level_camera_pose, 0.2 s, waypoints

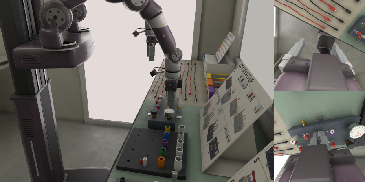R 153 447 944, 1 100 1, -23 1 -97, 14. L 76 314 1265, 0 100 0, 6 0 -100, 94. Base. Camera 1297, 0 38 92, 100 1 0
R538612486501600501477501403014 L519578566500600500506500400094 B500500500

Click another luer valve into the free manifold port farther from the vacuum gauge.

R538611486501600500477501403000
